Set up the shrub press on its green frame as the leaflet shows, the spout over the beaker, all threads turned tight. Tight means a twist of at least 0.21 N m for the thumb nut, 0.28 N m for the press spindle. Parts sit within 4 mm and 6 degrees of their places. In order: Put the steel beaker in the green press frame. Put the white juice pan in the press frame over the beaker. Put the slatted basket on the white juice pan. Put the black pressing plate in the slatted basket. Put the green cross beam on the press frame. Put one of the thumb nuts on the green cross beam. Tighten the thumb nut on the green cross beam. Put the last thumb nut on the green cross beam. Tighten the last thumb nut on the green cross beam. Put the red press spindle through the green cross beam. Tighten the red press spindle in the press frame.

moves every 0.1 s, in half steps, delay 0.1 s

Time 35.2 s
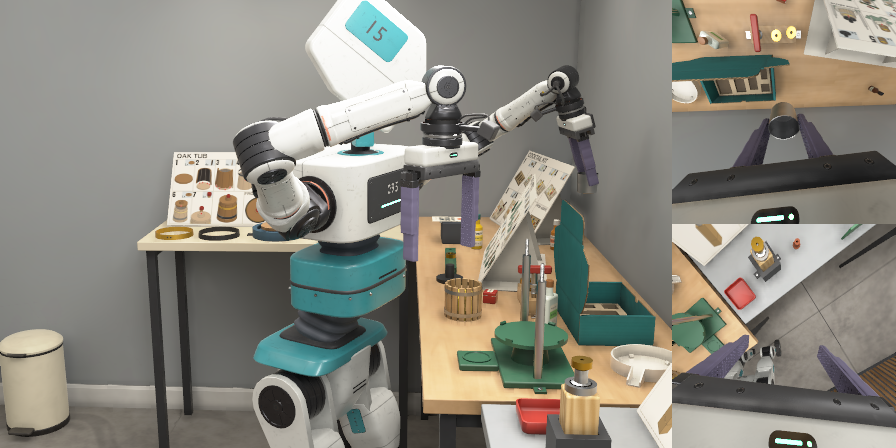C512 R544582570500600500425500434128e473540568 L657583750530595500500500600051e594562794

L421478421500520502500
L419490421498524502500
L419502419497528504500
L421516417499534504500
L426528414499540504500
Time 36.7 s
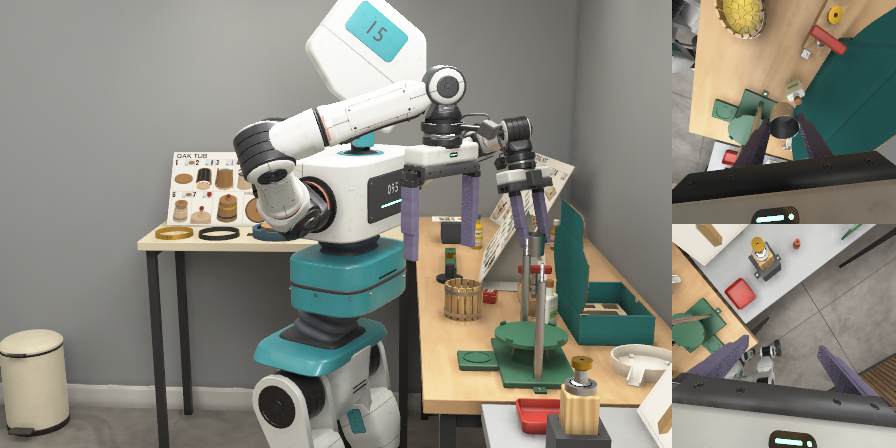C512 R544582570500600500425500434128e473540568 L615615702515596475587500549051e597566792

L500500500
hold
B500500501
B500500509
B500500523
R502500502 B500500539
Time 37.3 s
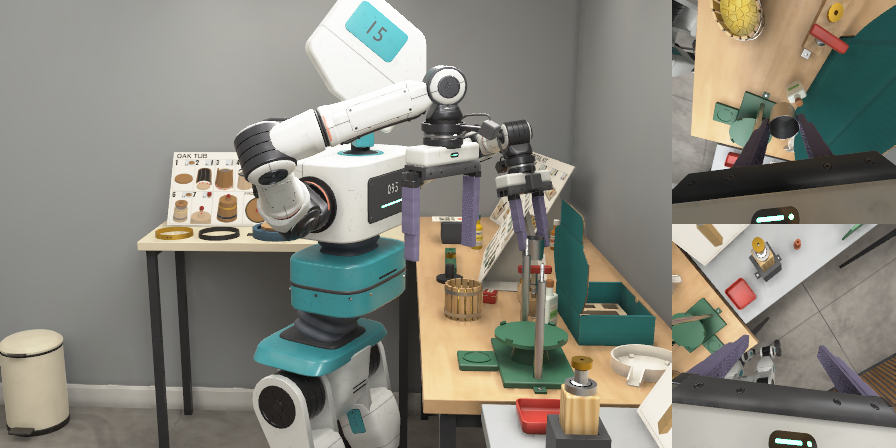C512 R546582571500600500426500433128e477540568 L615615704515596475587500550051e593566795

L502500502 B500500553
B500500562
R502500501 L499500502 B500500567
L499500502 B500500568
B500500564
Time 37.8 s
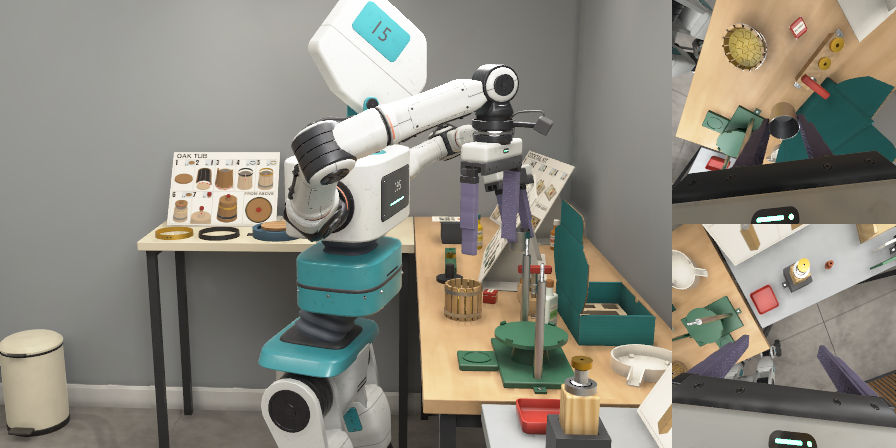C512 R572582584500600500443500418128e507540566 L610615729520596478574500568051e567567814

B500500555
B500500542
B500500527
R498500499 L499500497 B500500511
R498500496 L500500496
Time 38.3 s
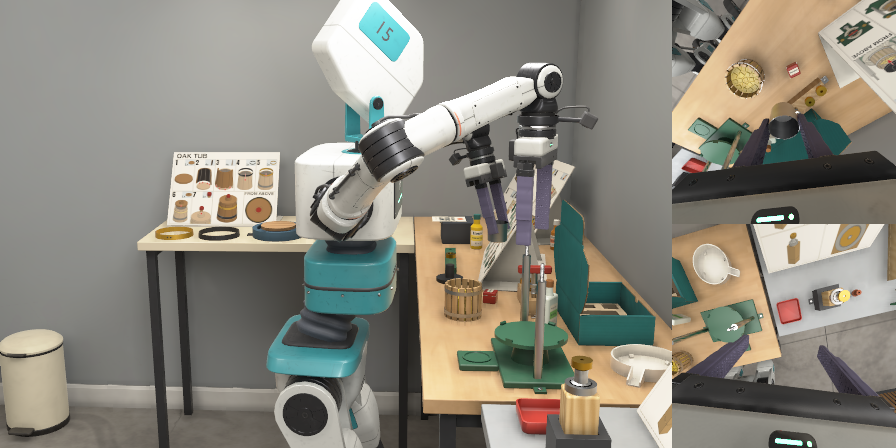C512 R589582598500600500457500410128e525540568 L603615747523596482562500579051e550567823

hold
hold
hold
L499484490500506500500
L500468474500514500500
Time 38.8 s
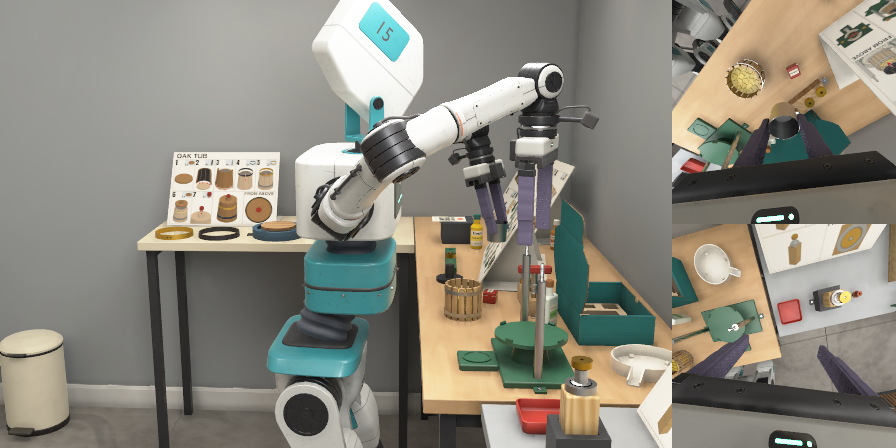C512 R588582597500600500456500410128e524540568 L603615746523596482562500578051e551566822

L499468447500528500500
L498480422500542500500
L494494403500554500500
L489502395500558500500e566468445
L483512394497560501500e565472437
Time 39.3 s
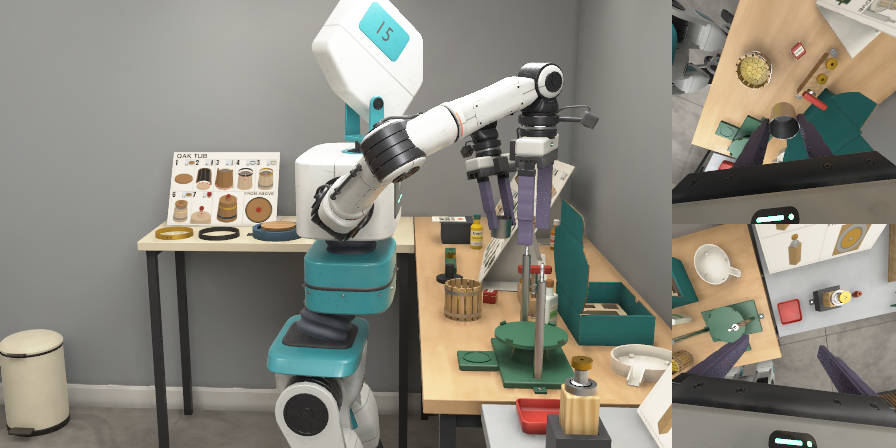C512 R588582597500600500456500410128e524540568 L602610727515596476586500551051e566557811

L477518397497560501500
L467524400498560499500
L457528405498558499500
L445532412497556501500
L436536423497552501500
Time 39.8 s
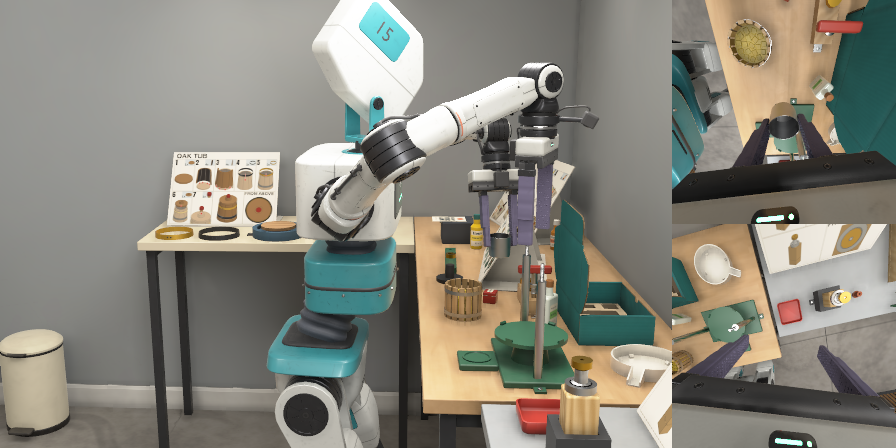C512 R588582597500600500456500410128e524540568 L593616700499596472600500497051e583555791

L430538431498550499500e538504434
L423542438500548500500e535504432
L423548443499546502500
L429552444499546502500
L442558443500548500500
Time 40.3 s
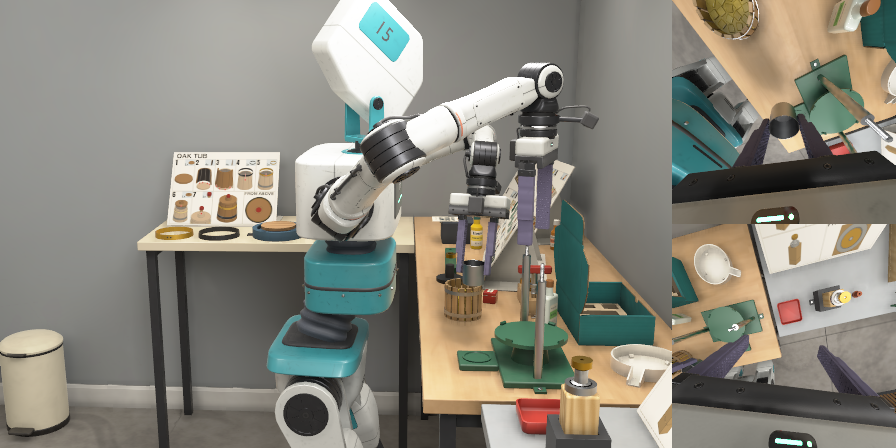C512 R588582597500600500456500410128e524540568 L573628682486596475588500453051e593559771

L458562439500550500500
L483564434499554502500
L509564432497558501500
L525562435498554499500
L535554442498548499500
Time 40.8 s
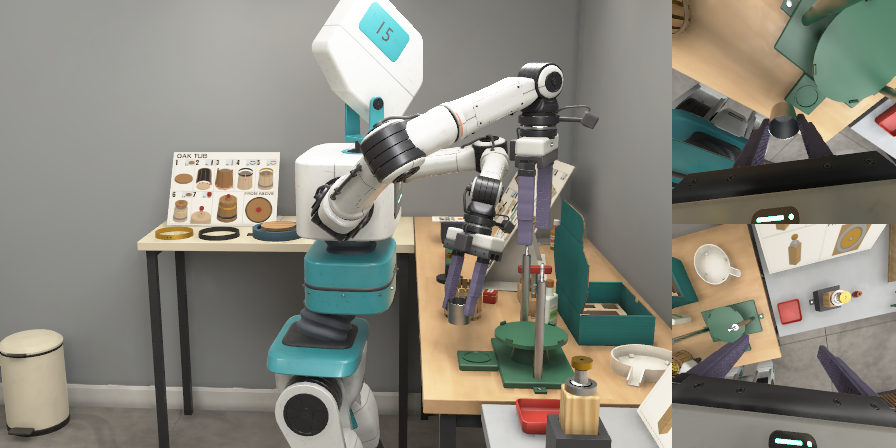C512 R588582597500600500456500410128e524540568 L567645665475596485553501415051e597572746

L536540456498536499500
L528526471498524499500
L519512486499512497500
hold
hold
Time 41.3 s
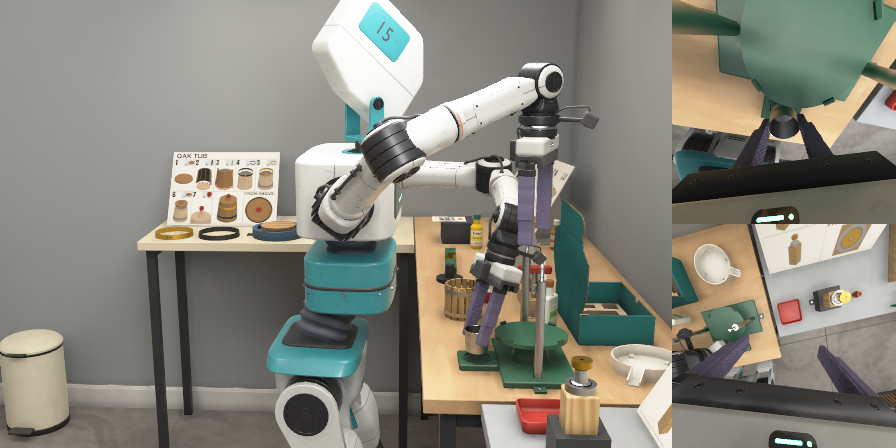C512 R588582597500600500457500410128e524540568 L574653656472596492530500405051e596578736

hold
L500502500
L499506502499500497500
L499510502
L500512500
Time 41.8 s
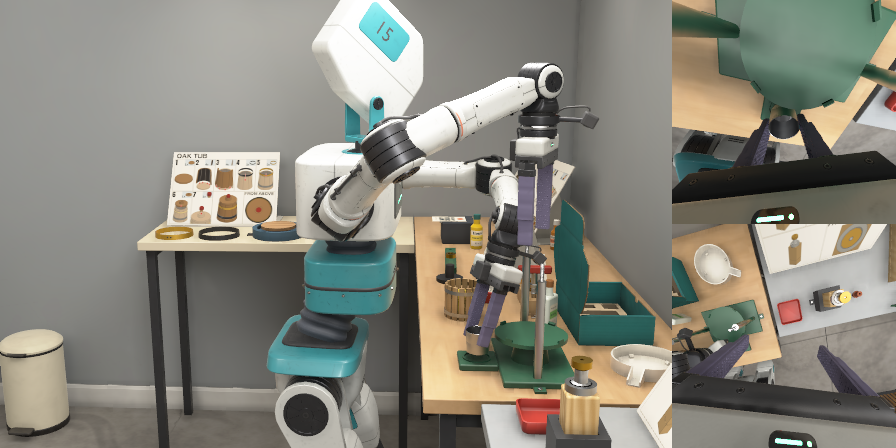C512 R588582597500600500457500410128e524540568 L574654656473596491531500405051e596578736

L500518500
L500518500
L500510500
hold
L500504500
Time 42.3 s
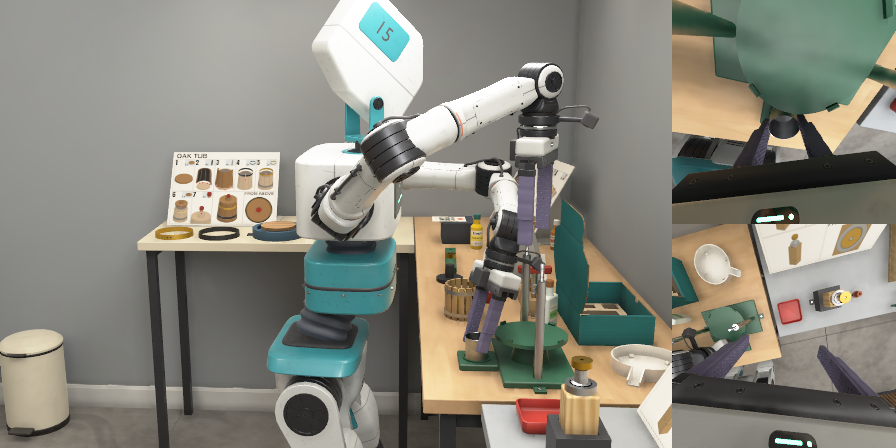C512 R588582597500600500456500410128e524540568 L574657656473596491531500405051e596580736

hold
L500504500500500500519
hold
hold
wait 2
L500500500
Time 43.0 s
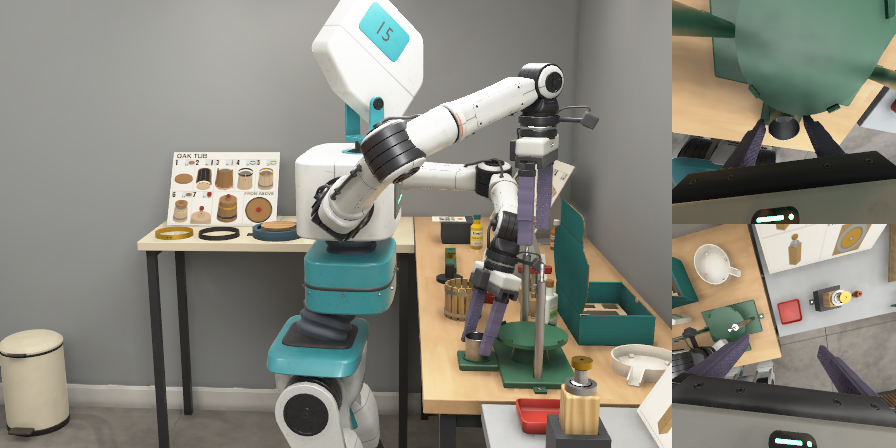C512 R588582597500600500456500410128e524540568 L574658656473596491531500405070e596580736

hold
hold
L506480502
Re500500500 L511460505e501470506
L516444505e501462506
R501502503500502500500 L519434508
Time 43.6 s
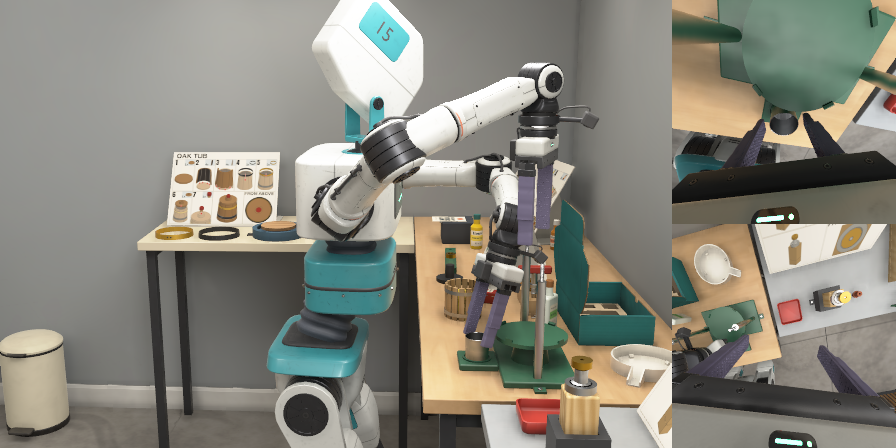C512 R588582597500600500457500410128e524540568 L576650657473596491530500405070e596575737

R512510515500510500500 L522420517501498498500
R527518532500520500479 L524412530502500497500
R544524550500532500500 L524412544502500497500
R555530562500542500460 L523420560502500497500
R561532564500542500460 L520432575502500494500
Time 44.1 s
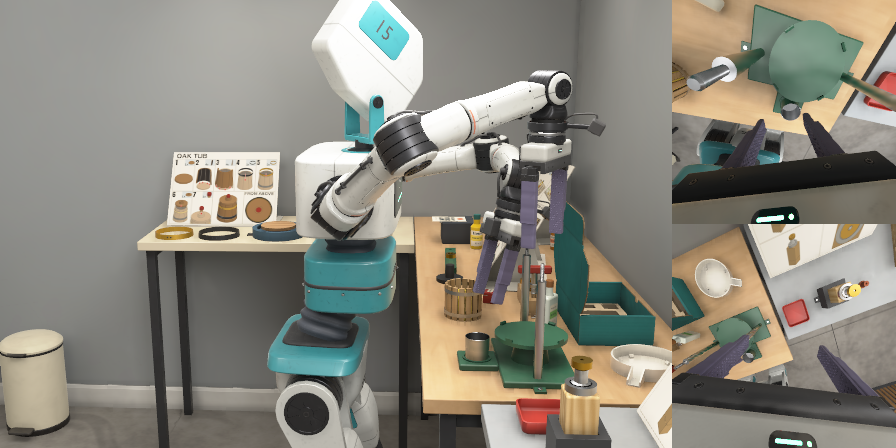C512 R597587607500600500437500423120e533537573 L582628666476597492531500405070e596563747

R563534560501536498460e555486548 L518442586503500492500
R564546551501526498460 L518452590504500493500
R564560541501516498460 L517460595504502493500e482474583
R563570536501510498460 L522464595504502493500
R561576535501508498460 L526464596504500493500
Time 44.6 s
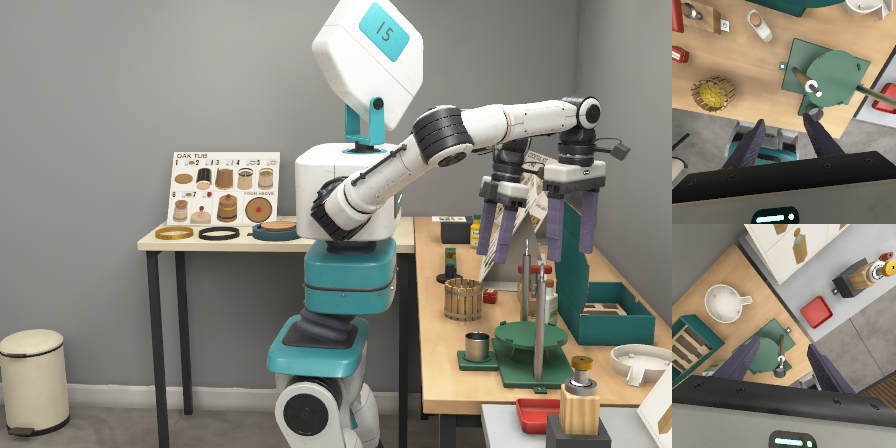C512 R614601620499600500421499439088e549537585 L587615691484599494531499405070e592556770

R558578533499506497500 L532462594504500493500
R557580530499504497500 L536460592504500493500
R556580531501504498460e549532539 L538458589504500493500
R554580530501504498478 L538456589504500493500
R554580530499504497500 L539456590504500493500e465492554
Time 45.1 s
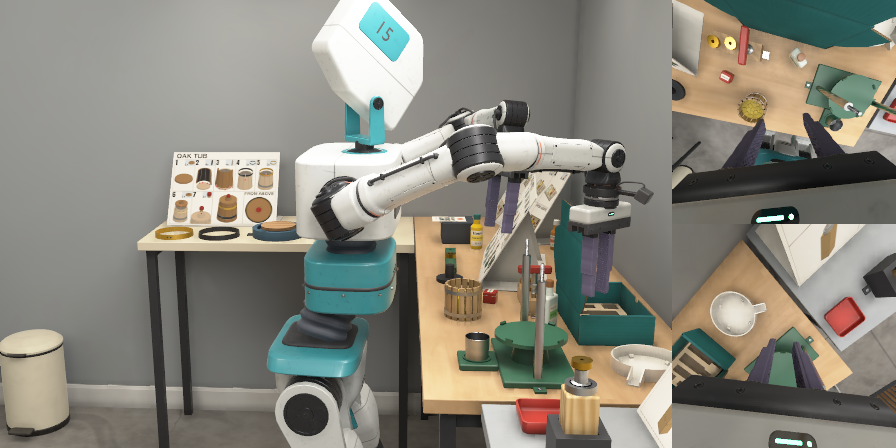C512 R630623629499600500418499443028e564547596 L597603716491599496531499405070e584554789

R553582529499504497500 L537456591504500493500e458480549
R552582527501504498500 L534458591503500495500e455478547
R550582525501504498500 L532456590503500495500e453474543
R547582526499504497500 L531456592503500495500e452472538
R540576523499504497500 L529456591503500495500e450472532
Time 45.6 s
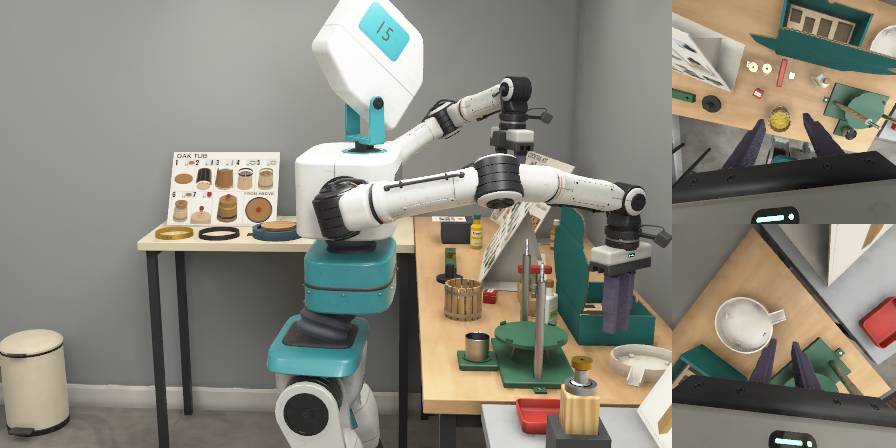C512 R643646637499600500415499447028e575562610 L606591741496600498531499405070e571549802

R526560515 L527460587503500495500e452470526
R516540508501502498500 L524462580503500495500e458476520
R508520503 L517470561503500495500e470482514
L512480544e478486507
R500500500498500499500 L507490522
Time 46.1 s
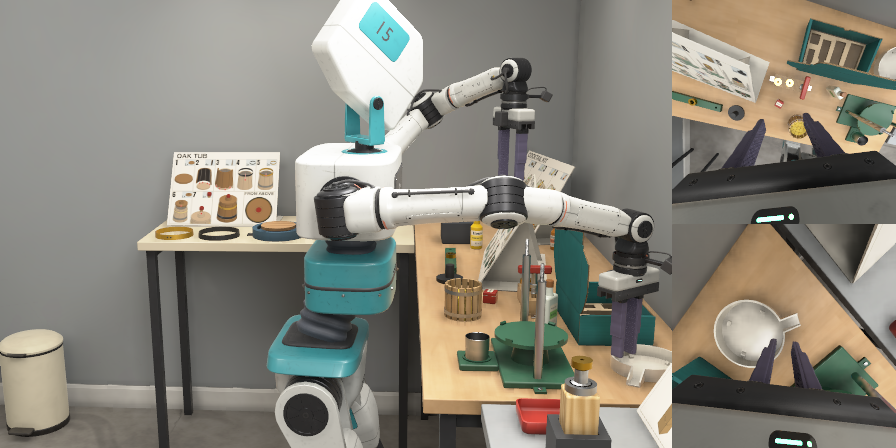C512 R647655639500600501414500449028e578570616 L612582760499600499530499405070e561543808

hold
hold
R501500498
hold
L500500500
